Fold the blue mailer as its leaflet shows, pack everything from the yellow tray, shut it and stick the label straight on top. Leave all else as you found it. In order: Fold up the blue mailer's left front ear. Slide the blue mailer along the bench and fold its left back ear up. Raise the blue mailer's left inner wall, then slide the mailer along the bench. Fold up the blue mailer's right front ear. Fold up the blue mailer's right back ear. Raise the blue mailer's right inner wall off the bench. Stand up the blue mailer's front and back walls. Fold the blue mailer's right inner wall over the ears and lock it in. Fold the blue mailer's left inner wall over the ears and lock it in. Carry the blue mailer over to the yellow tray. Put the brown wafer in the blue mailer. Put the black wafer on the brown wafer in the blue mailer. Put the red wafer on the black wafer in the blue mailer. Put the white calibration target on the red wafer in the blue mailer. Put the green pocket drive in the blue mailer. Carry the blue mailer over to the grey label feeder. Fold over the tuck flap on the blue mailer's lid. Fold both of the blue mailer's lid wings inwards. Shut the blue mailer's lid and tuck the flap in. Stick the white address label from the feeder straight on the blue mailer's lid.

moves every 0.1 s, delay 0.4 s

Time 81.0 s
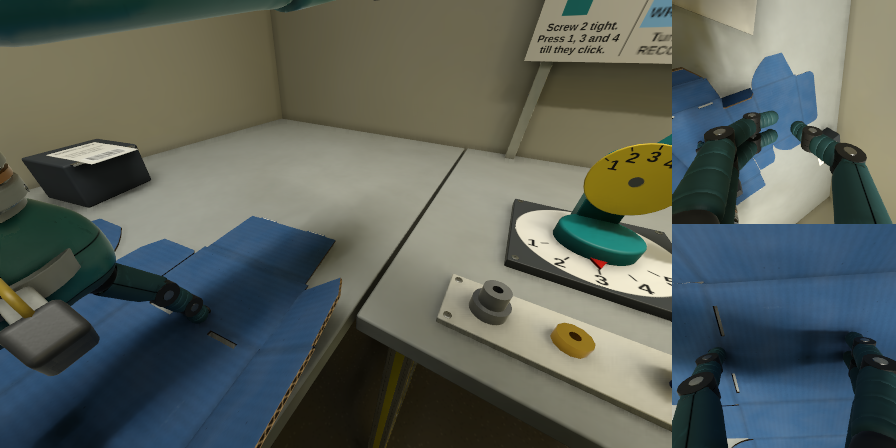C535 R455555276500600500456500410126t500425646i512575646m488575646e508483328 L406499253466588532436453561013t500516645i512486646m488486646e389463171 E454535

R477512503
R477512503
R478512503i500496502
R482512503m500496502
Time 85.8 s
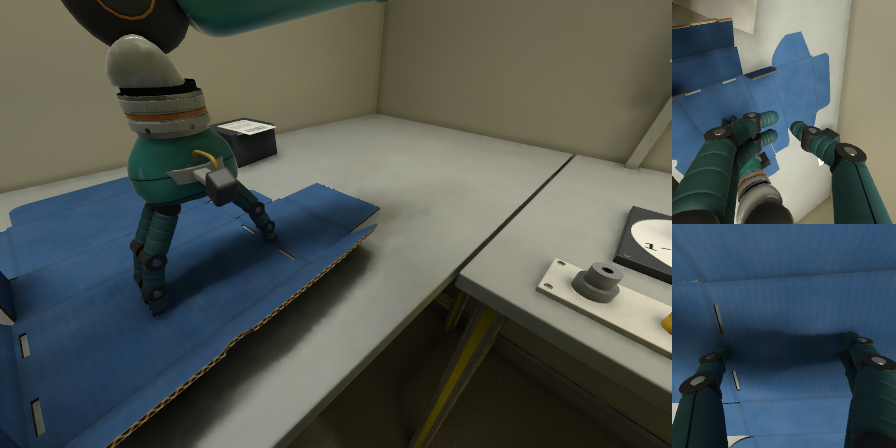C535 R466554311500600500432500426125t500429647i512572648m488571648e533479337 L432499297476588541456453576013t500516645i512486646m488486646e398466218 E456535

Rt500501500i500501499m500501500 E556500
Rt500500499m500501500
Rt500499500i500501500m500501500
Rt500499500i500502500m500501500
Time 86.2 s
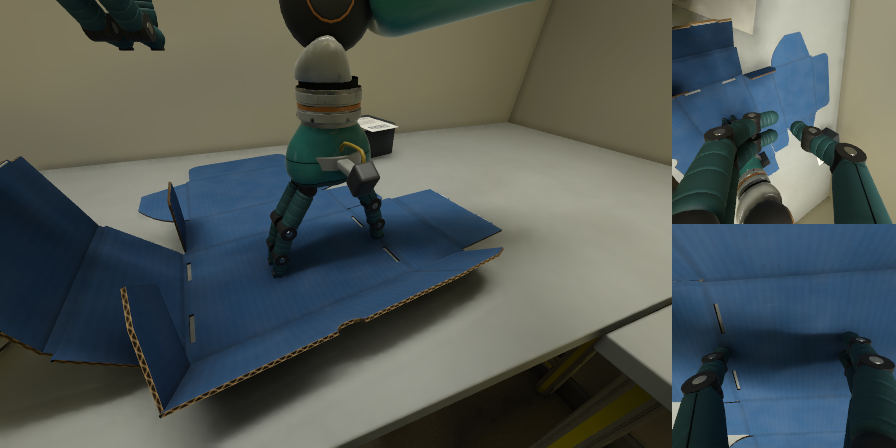C535 R502554318500600500408500461124t500430648i512571648m488571648e575479313 L466498319496588548493452588013t500516645i512486646m488486646e402466262 E481535

Ri500502499m500502499
hold
Rt500499499m500503498
hold
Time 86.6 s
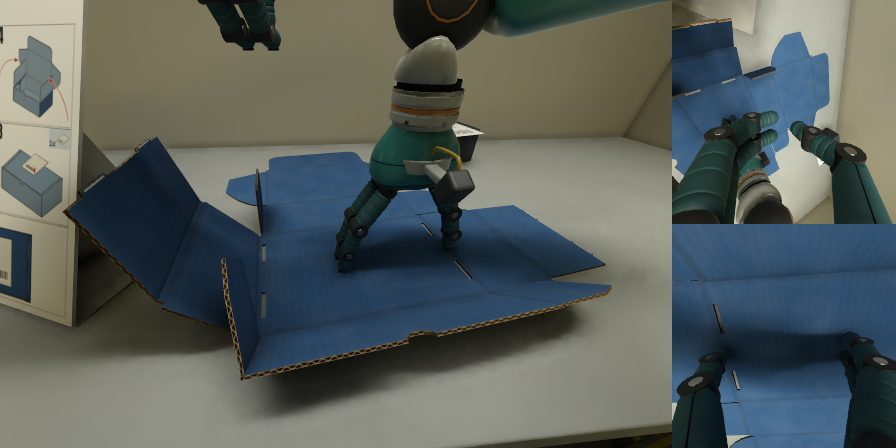C535 R519554315500600500402500480126t500429647i512572647m488571648e589479296 L483499324505588547510452587013t500516645i512486646m488486646e409466280 E492535

Rt500498499e498488502
Re494474505
Rm500501500e492469505
Rm500500501e490470504
Ri500500501e488470503
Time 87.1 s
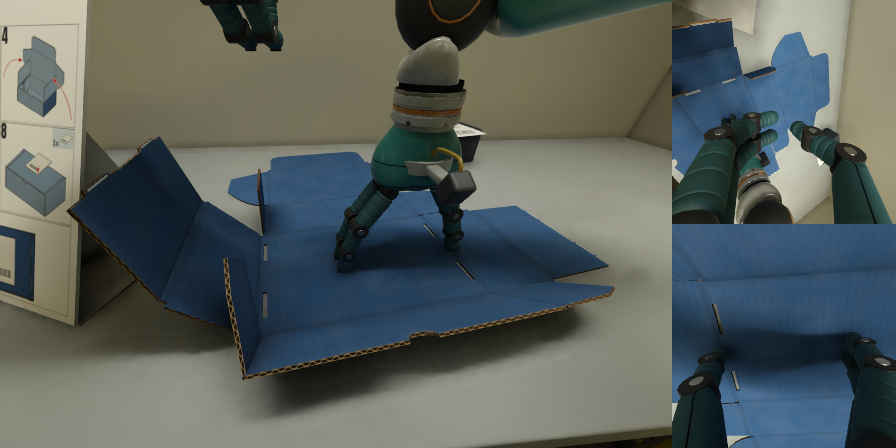C535 R519554315500600500402500480126t500428646i512574646m488574646e589479296 L483499324505588547510452587013t500516645i512486646m488486646e409466280 E493535

Re486471503
R502503500499500500500e484472502
Rm500499500e482473501
Ri500499500e480474500
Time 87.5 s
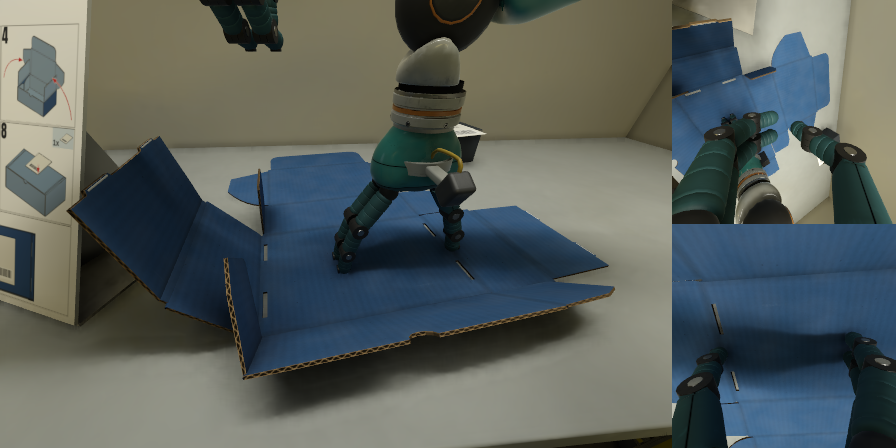C535 R519554315500600500402500480126t500427646i512574646m488575646e585466298 L483499324505588547510452587013t500516645i512486646m488486646e409466280 E493535

Rm500498500e479475499
Re477476498
Rm500498501e476477498
R502502500e482484498
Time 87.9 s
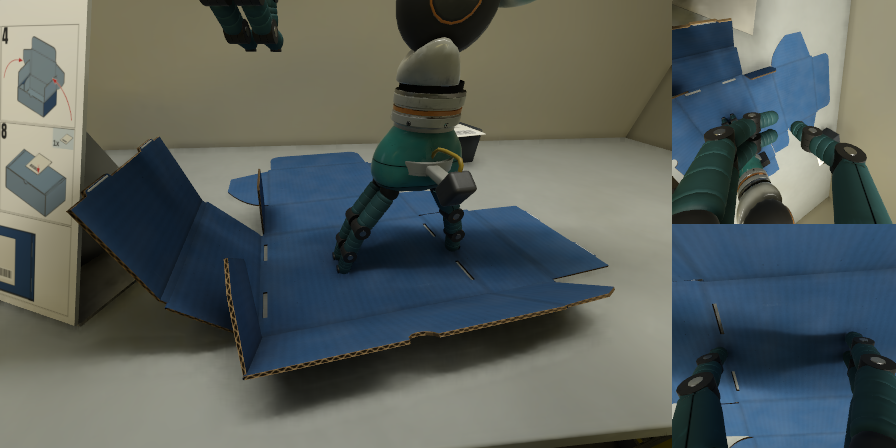C535 R519554315500600500402500480126t500426646i512575647m488575646e578454299 L483499324505588547510452587013t500516645i512486646m488486646e410466280 E493535

hold
Ri500498500
hold
Rm500498501
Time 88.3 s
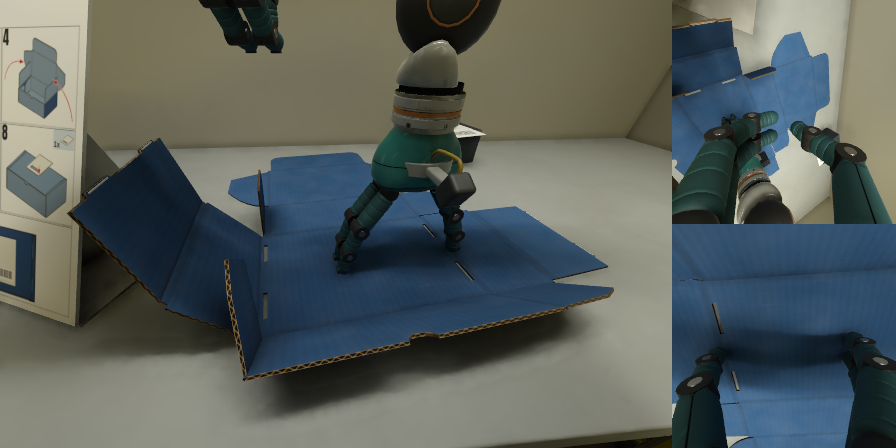C535 R518554315500600500402500480126t500426646i512575646m488574646e568443298 L483499324505588547510452587013t500516645i512486646m488486646e409466280 E493535

Rt500503500i500496500m500496500
R501495499t500511500i500488500m500488500
R501485499t500512500i500487500m500487500
R500475500t500510500i500488500m500489500
R500470500t500507500i500489500m500489500
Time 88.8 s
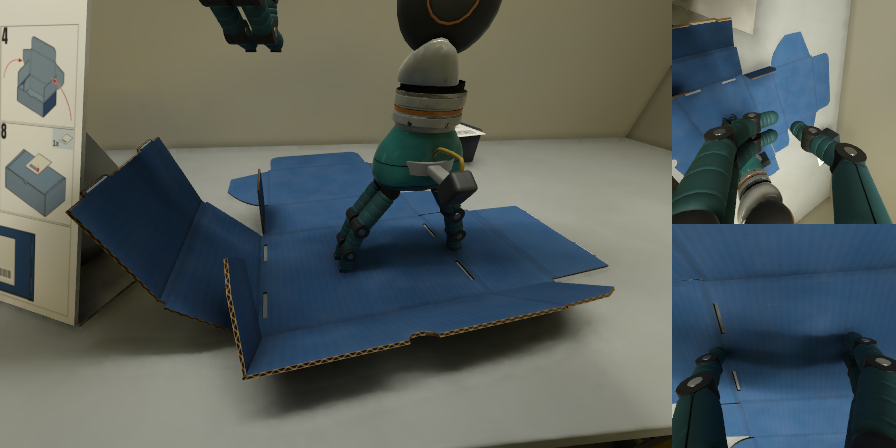C535 R519554315500600500402500480126t500426646i512574646m488575646e566441298 L483499324505588547510452587013t500516645i512486646m488486646e409466280 E493535

R500470500t500505500i500494500m500495500
R501472501t500505499i500495500m500495500 L500502500
R517471505497499508500t500504500i500499500m500500499e537488486 L503512500
R537468508494497518500t500504501i500492500m500492500e574499476 L508525499
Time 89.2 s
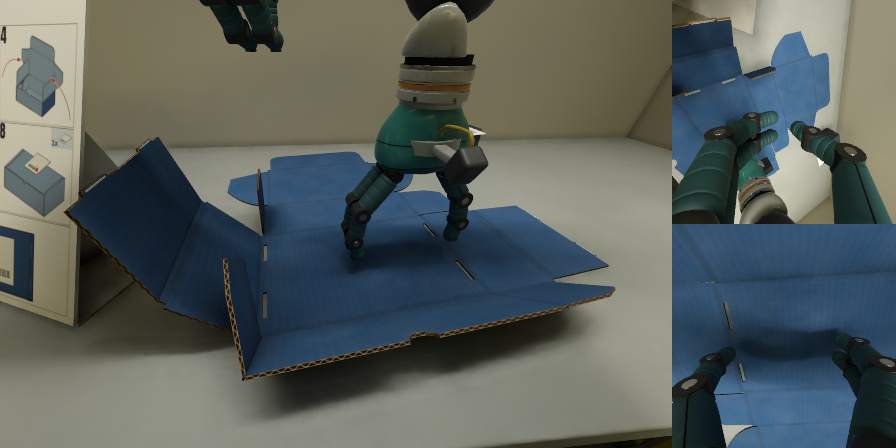C535 R519548315500600500402500480105t500438646i512560646m488561647e568437296 L483499324505588547510452587013t500516645i512486646m488486646e409466280 E493535

R551470503492496524500t500501500i500499500m500497500 L512533498
R555475492492496526500t500502500i500497501m500496501 L512536498
R553483478492496526500t500513499i500492500m500490500 L510536498
R549490466492496526500t500501499i500501500m500501500 L510536497
